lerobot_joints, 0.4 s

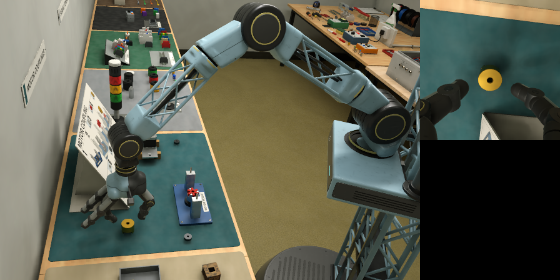R joints -20 55 14 83 -17 45 10, 740 373 64, -1 0 -100, 87 50 -1, 61, tips 0 -43 176, 30 123 159, 0 41 178, -30 125 156. Torso joints 536. Camera 350 1156 930, 17 -82 -55, -96 -27 10
{"j1.pos": -19.6, "j2.pos": 55.4, "j3.pos": 14.3, "j4.pos": 82.5, "j5.pos": -16.7, "j6.pos": 44.5, "j7.pos": 10.1, "grip.pos": 40, "thumb_x.pos": 0.0, "thumb_y.pos": -43.3, "thumb_z.pos": 176.0, "index_x.pos": 30.3, "index_y.pos": 122.9, "index_z.pos": 158.6, "middle_x.pos": 0.0, "middle_y.pos": 41.2, "middle_z.pos": 178.2, "ring_x.pos": -30.3, "ring_y.pos": 125.1, "ring_z.pos": 156.4, "t1.pos": 535.5}

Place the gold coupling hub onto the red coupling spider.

{"j1.pos": -20.3, "j2.pos": 57.7, "j3.pos": 13.7, "j4.pos": 82.0, "j5.pos": -16.9, "j6.pos": 42.7, "j7.pos": 10.5, "grip.pos": 26, "thumb_x.pos": 0.0, "thumb_y.pos": -34.2, "thumb_z.pos": 176.1, "index_x.pos": 30.3, "index_y.pos": 125.8, "index_z.pos": 156.5, "middle_x.pos": 0.0, "middle_y.pos": 33.6, "middle_z.pos": 178.2, "ring_x.pos": -30.3, "ring_y.pos": 125.7, "ring_z.pos": 155.7, "t1.pos": 535.5}
